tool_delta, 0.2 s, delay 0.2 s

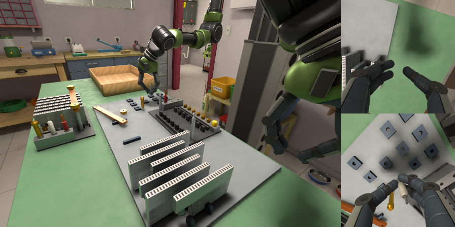R -93 261 707, 2 100 0, 100 -3 -4, 0, tips 0 -7 145, 12 8 146, -12 11 146. L 205 169 202, 0 100 0, 66 0 -75, 16, tips 0 17 145, 12 -16 146, -12 -16 146. Base. Camera 348, 1 47 88, 100 -2 0

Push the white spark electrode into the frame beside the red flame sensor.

R473593494495500510500t500507497i500496498m500494498 L500500500500500500501t500500500i500500500m500500500 B500500500
